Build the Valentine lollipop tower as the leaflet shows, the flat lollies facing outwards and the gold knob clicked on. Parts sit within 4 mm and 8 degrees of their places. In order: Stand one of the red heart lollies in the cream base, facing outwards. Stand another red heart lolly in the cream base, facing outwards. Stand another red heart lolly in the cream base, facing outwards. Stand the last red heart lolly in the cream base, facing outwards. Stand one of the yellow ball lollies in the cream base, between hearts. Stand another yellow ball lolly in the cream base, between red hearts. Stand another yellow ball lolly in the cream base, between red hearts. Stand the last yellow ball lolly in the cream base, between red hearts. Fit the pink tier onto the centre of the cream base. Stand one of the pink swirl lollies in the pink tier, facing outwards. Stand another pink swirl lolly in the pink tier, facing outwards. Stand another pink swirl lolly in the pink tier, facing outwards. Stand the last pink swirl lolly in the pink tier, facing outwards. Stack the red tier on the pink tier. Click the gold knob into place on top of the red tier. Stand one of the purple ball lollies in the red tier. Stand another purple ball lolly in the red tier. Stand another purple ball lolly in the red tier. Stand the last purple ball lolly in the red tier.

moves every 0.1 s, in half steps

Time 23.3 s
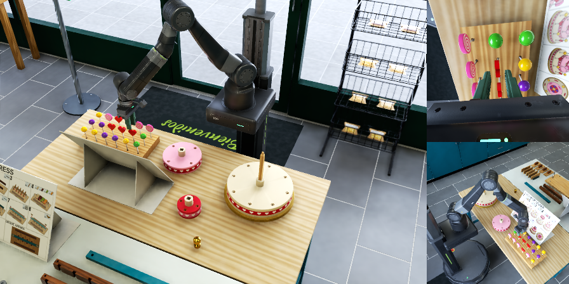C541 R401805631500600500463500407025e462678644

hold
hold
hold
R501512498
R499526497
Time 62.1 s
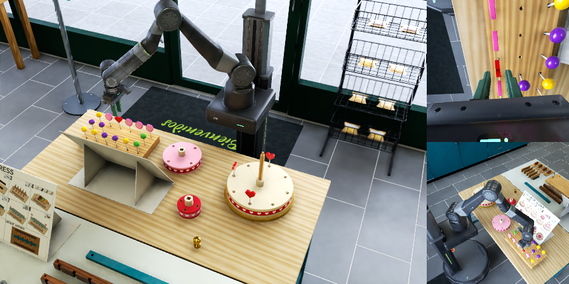C541 R381805655500600500463500407026e450684657

R500512500
R501526498
R501536498
R501538498
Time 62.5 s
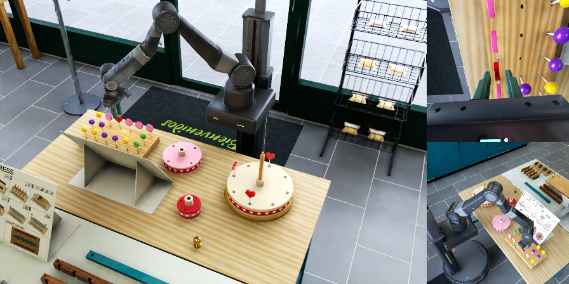C541 R381809655500600500463500407026e448687656

R501534498
R503528499
R503514502
R503504502
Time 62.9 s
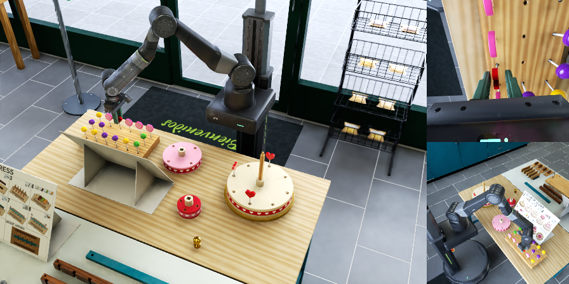C541 R381816655500600500463500407026e445690655

hold
R502498501499500502474
hold
R502498501500500500500
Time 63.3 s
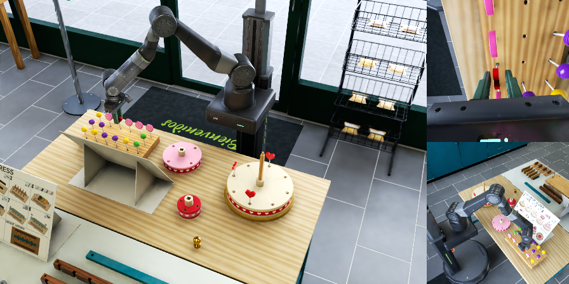C541 R381816655499600500463500407025e445690656

hold
hold
hold
R503496499
R503480499
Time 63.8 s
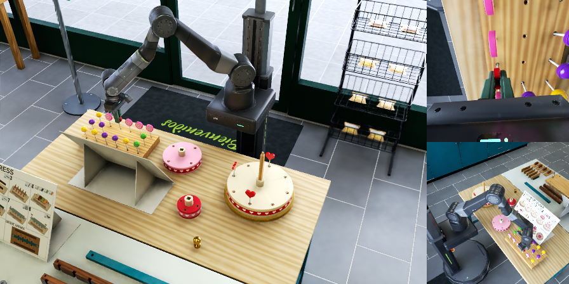C541 R381816655500600500463500407008e445690656

R502462501
R502448501
R503436502
R507422500500494500500
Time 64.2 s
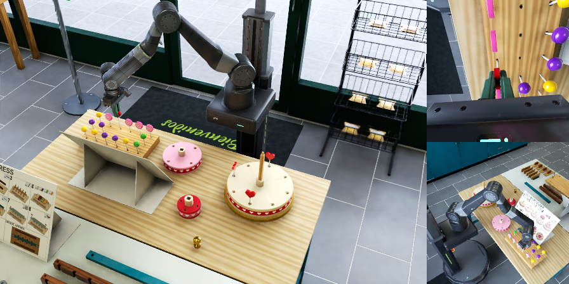C541 R381808655500600500463500407008e450684657

R511410497500486500500
R527404490500482500500
R545408483500480500500
R570424472500480500500
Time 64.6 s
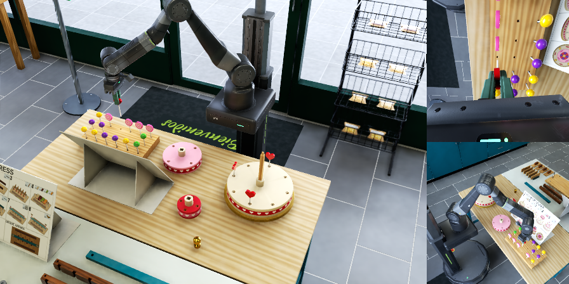C541 R386786653499600500475500403008e462673659

R588446466500482500500
R598468461500482500500
R602482458500480500500
R602490458498480499500
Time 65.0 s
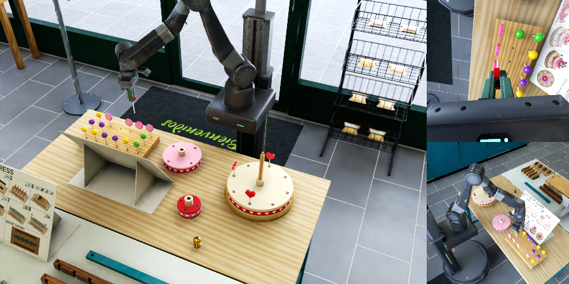C541 R406778644498600500489500401008e479663658

R604492459498482499500
R605492458500482500500
R605492458500480500500
R605492458498480499500
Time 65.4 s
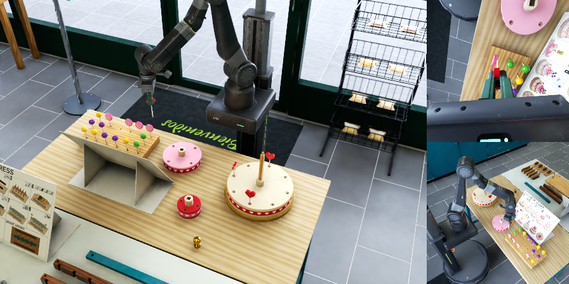C541 R428777635498600500503500400008e495657658

R605492458498480499500
R605492458500482500500
R605492458500482500500
R602492458498480499500
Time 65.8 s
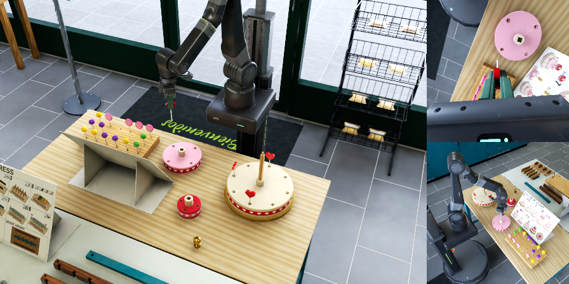C541 R448775627498600499516500401008e510653662

R602494458498480499500
R602494454498480499500
R602492451498480499500
R598492449499482497500
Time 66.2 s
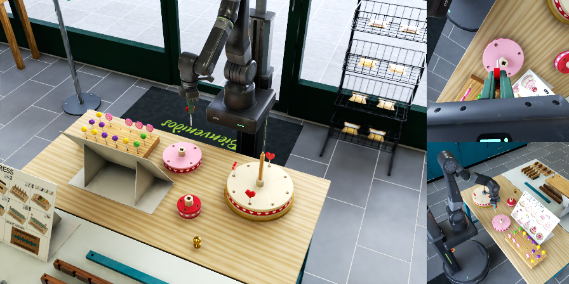C541 R470774618497600499530499405008e519652667

R597492446499482497500
R596492441498480499500
R594492437498480499500
R591492433499480497500
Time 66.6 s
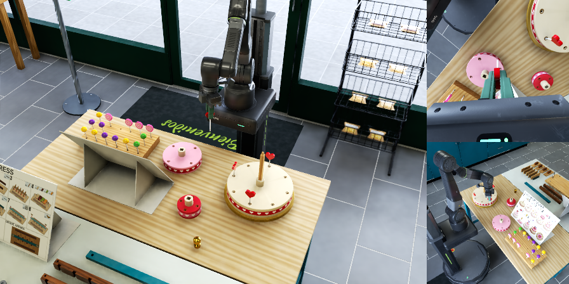C541 R493772604497600498546499411008e523652668

R589494430501482498500
R587494429500482500500
R587494429498480499500
R589492430498480499500
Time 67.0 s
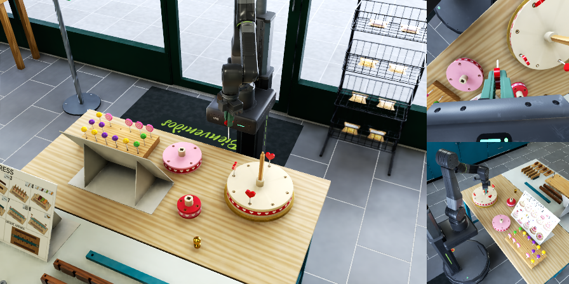C541 R510771591497600498556500417008e526653660

R589492430498480499500
R589492430498482499500
R587492429499482497500
R586492430501480498500
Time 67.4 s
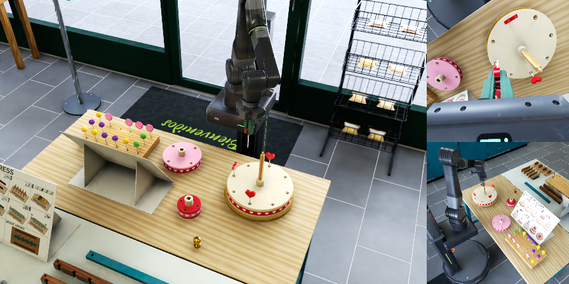C541 R531769574498600497569500428008e531655650

R586494430500480500500
R586494430498480499500
R586494430498482499500
R585502432498482499500
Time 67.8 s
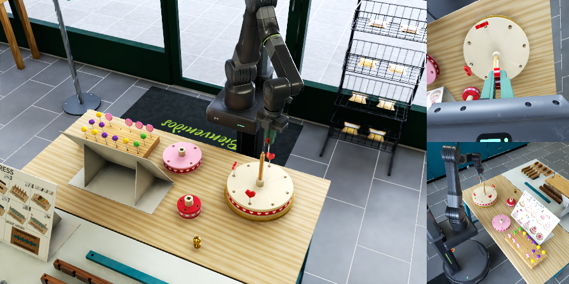C541 R550768559498600497579500438008e540660638

R583516435498480499500
R572544445498480499500
R559568456498480499500
R535586472498482499500
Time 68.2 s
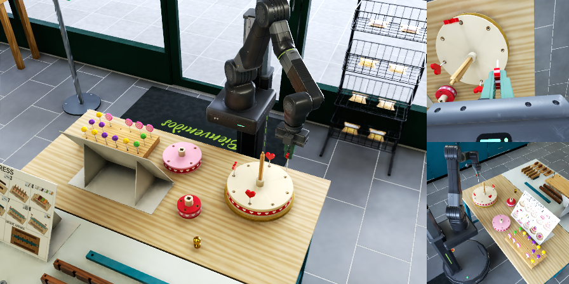C541 R566777547498600497587500451008e550668625

R517590487498484499500
R504574498500488500500
R500550500
R499524502
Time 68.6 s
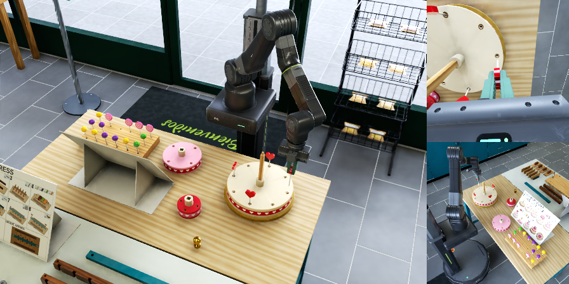C541 R569793544498600497591500459008e554675616

R498506503
hold
hold
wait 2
R496498502
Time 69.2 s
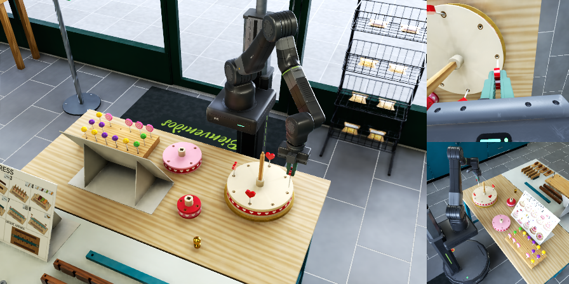C541 R569794544498600496591500459008e554676616

R495498504
R495498504
hold
hold
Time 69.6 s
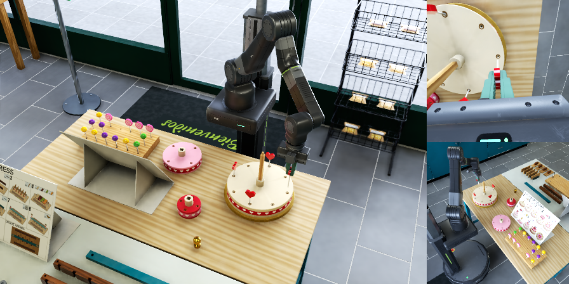C541 R568794545498600496591500459008e554675616

R499512502498498499500
R499526502
R499530502
R500526500499500502500
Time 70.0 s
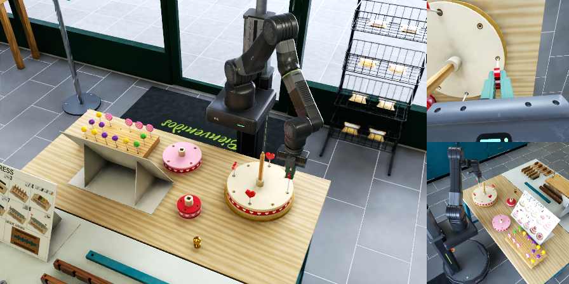C541 R568800545499600496591500459008e555677614

R501524503
R500522504
R499522502
R499524502
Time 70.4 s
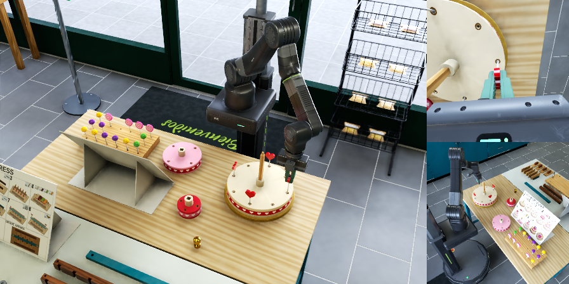C541 R569805545498600496591500459008e557680611

R499524502
R498522503
R498512503
hold
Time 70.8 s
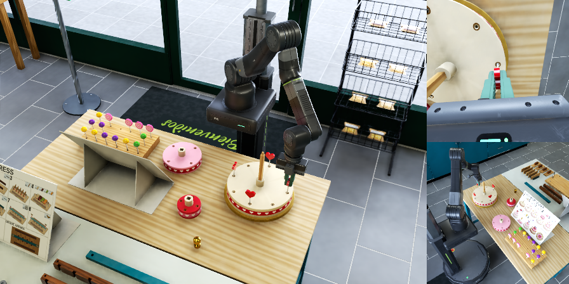C541 R568809545498600496591500459008e558682609

hold
R499498502500500500518
hold
hold
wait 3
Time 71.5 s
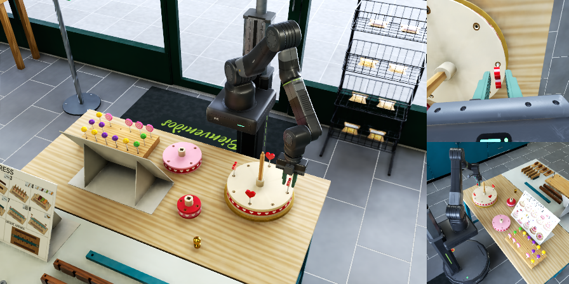C541 R568809545498600496591500459026e558682609

R499496502
R499482502
R498464503
R492446505
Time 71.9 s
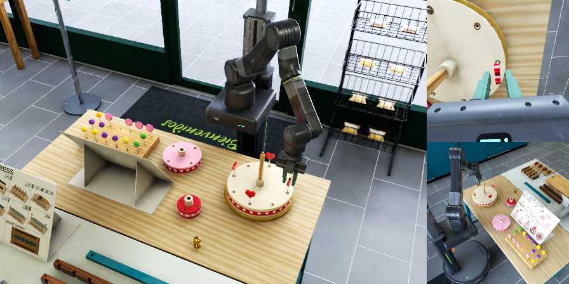C541 R568805545498600496591500459026e557680611

R486432508500504500500
R476418513501508498500
R466406517501510498503
R461402519500512500500
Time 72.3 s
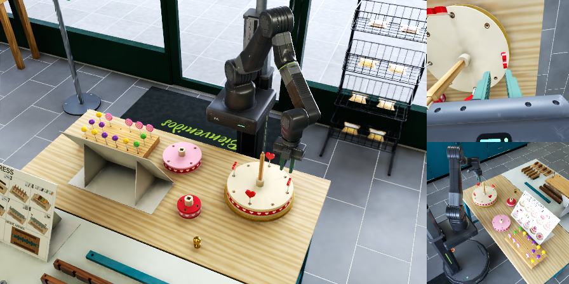C541 R565791546498600496590500456026e550671620

R455404520500512500500
R442416526500512500500
R428430531500512500500
R415454537501512498500
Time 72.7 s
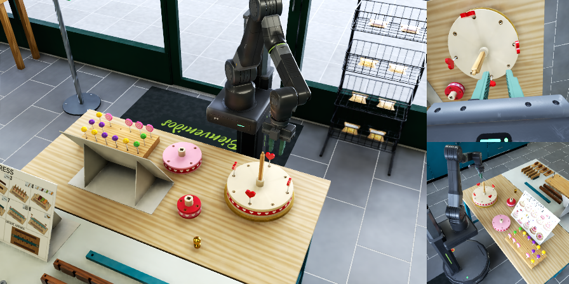C541 R551770552498600496585499447029e541662632

R405474541503510499500
R401494541502510501500
R400508543500512500500
R400514543500512500503
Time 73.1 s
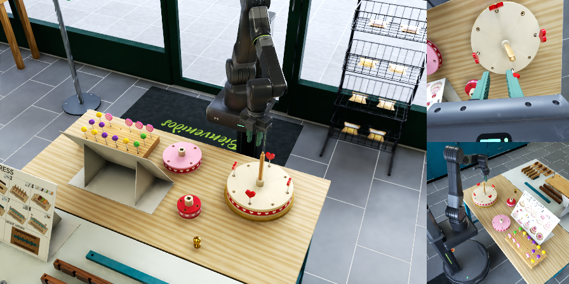C541 R533768559499600497581499441029e532658640

R400514543502512501500
R402516544502512501500
R403516542500512500500
R403516542500512500500
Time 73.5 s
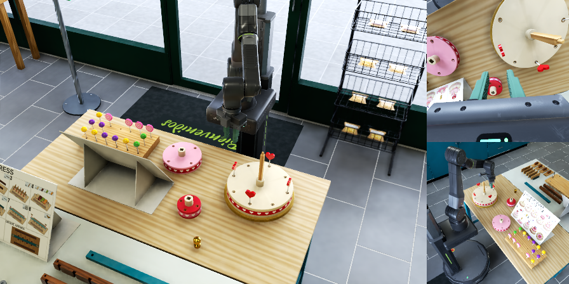C541 R509772570500600497574499433032e525657643

R401516541502512501500
R402516544502510501500
R403516542499510502500
R403516542499512502503
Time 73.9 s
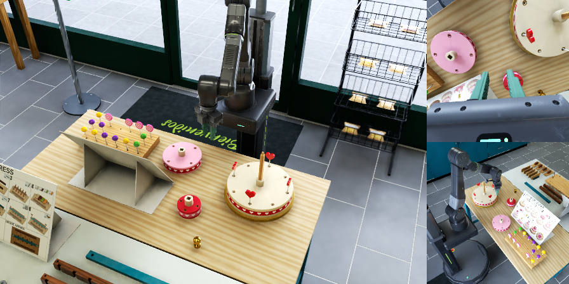C541 R490775577500600498569499428032e518657644

R401516541502512501500
R401516541502512501500
R401516541502512501500
R403516542500512500500
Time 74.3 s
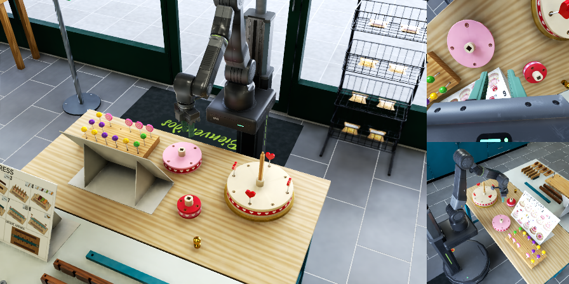C541 R466779588500600498561499421035e509658643

R403516542500512500500
R403516542502512501500
R401514541502510501500
R401516541502510501503
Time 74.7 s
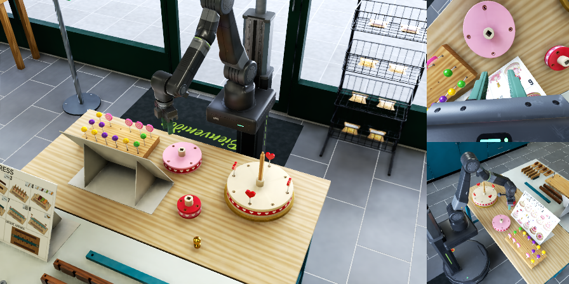C541 R445783597501600498554498416035e497661641

R403516542502512501500
R404516540501512503500
R404516540499512502500
R403518542500512500500
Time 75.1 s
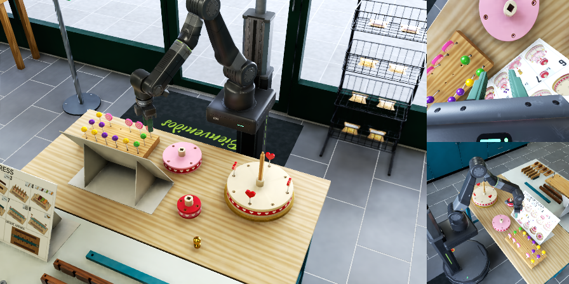C541 R424786605500600499547499412038e484666640

R403520542502512501500
R406526539502512501500
R415536537502510501500
R432556532500510500500
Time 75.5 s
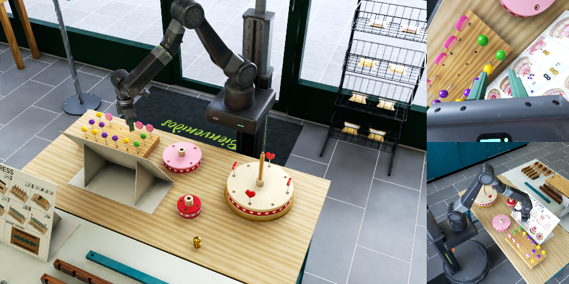C541 R403793614501600500539499408038e469675640

R454570522500510500503
R477562512501508503500
R491542504
R501520503
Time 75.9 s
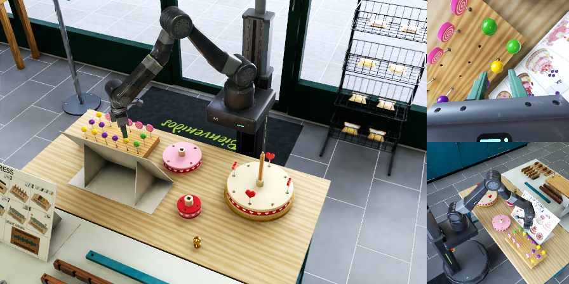C541 R396806617501600500534500406038e460683637

R503506502500500500500
hold
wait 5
R504498500
R505498499
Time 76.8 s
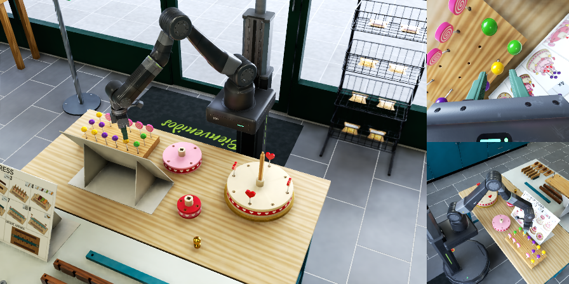C541 R396807617501600500534500406041e459683637

hold
hold
hold
R502510501
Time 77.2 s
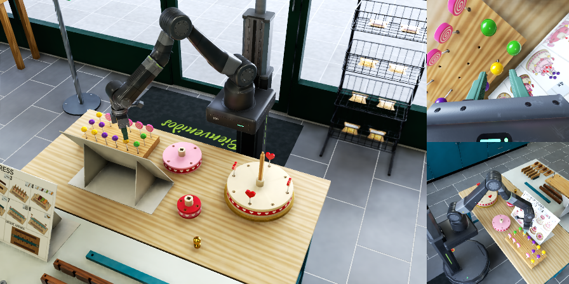C541 R396807617501600500534500406041e459683637

R502524501
R500534500
R503536499
R503534499
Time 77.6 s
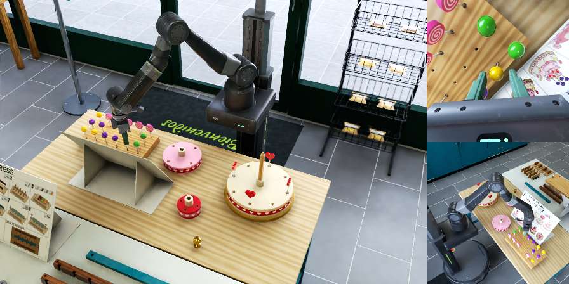C541 R396814617501600500534500406041e456687635

R503526502
R502514501
hold
hold
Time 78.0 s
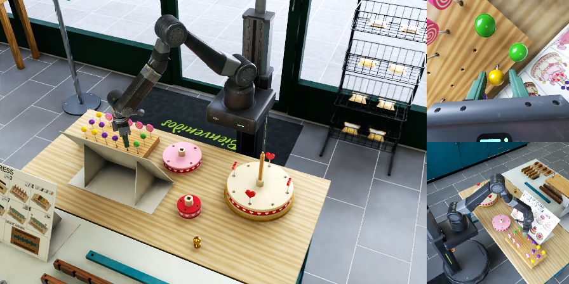C541 R396817616501600500534500406041e455689634

R503498502499502502460
hold
R502498501500500500500
hold
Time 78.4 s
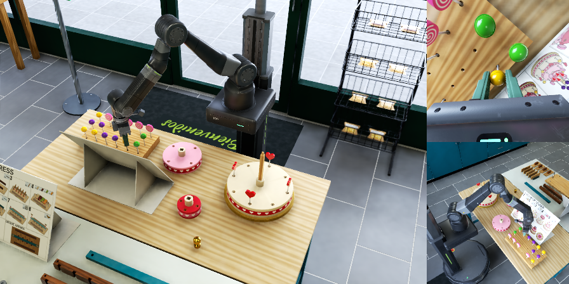C541 R396817617500600499533499406027e455689634

R502496501
R503482502
R503464502
R503450499
